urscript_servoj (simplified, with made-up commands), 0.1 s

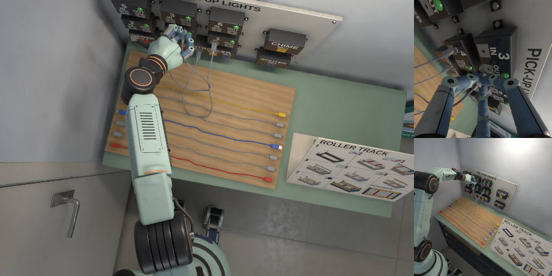R joints -22 23 82 113 -36 -61, 692 142 1181, 80 -23 -55, 26 -69 67, 6, tips 0 -14 146, 3 2 141, -13 8 145. Torso joints 270. Base. Camera 347 27 2015, 8 -1 -100, 17 -98 2
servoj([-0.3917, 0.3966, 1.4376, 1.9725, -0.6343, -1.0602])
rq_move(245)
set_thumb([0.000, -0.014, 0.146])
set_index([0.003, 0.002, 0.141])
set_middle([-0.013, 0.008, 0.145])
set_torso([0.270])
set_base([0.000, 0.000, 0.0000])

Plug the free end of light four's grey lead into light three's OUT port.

servoj([-0.3913, 0.4000, 1.4322, 1.9755, -0.6351, -1.0636])
rq_move(255)
set_thumb([-0.001, -0.002, 0.140])
set_middle([-0.001, -0.006, 0.136])
set_base([0.000, 0.000, -0.0001])
